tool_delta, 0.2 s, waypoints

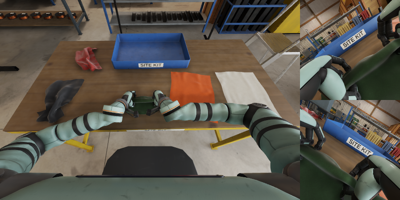R 19 535 322, -29 93 22, -1 -23 97, 1, tips 14 26 93, 17 41 89, 5 38 52. L -87 540 322, 26 93 26, 1 27 -96, 9, tips 14 -24 92, 19 -52 91, 5 -39 51. Base. Head 0 55. Camera 556, 0 86 52, 100 0 0

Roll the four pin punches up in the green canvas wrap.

R500500499502500501499t501517490i501492495m500500500 L502499498497501499491t502484491i498512493m500502502 B500500500
